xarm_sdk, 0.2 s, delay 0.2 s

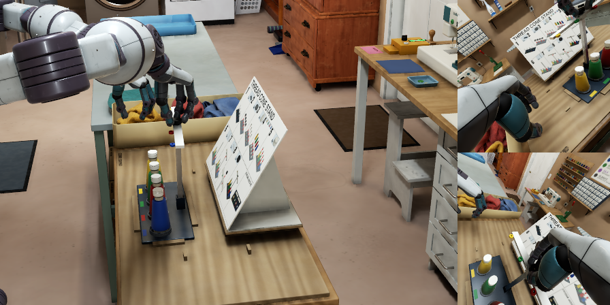R 676 -2 291, -1 0 -100, 78 62 0, 17, tips 21 40 153, 33 74 154, 9 79 154. L 570 329 186, 0 -1 -100, -98 21 -1, 36, tips 22 -30 154, 34 -86 155, 9 -86 155. Base. Camera 563 -1747 971, 13 90 -41, 99 -15 -2
right.set_servo_cartesian([675.8, -1.8, 291.0, -179.7, -0.6, 128.6])
right.set_gripper_position(118)
right.move_thumb(21.2, 39.6, 152.8)
right.move_index(33.3, 74.4, 154.4)
right.move_middle(8.8, 78.7, 154.3)
left.set_servo_cartesian([570.1, 329.2, 185.8, -179.7, -0.4, -102.2])
left.set_gripper_position(258)
left.move_thumb(21.6, -29.8, 153.5)
left.move_index(33.6, -86.1, 154.8)
left.move_middle(9.3, -86.4, 154.7)
base.move(0.0, 0.0, 0.0)

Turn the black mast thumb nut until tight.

right.set_servo_cartesian([677.8, -3.5, 291.0, -179.9, -0.2, 88.7])
right.set_gripper_position(14)
right.move_thumb(22.5, 50.3, 149.6)
right.move_index(32.4, 70.0, 153.2)
right.move_middle(8.6, 72.0, 152.0)
left.set_servo_cartesian([570.9, 328.8, 185.9, -179.8, -0.4, -102.1])
left.set_gripper_position(259)
left.move_thumb(21.5, -30.0, 153.5)
left.move_index(33.4, -86.7, 154.8)
left.move_middle(9.2, -86.5, 154.7)
base.move(0.0, -0.1, 0.0)
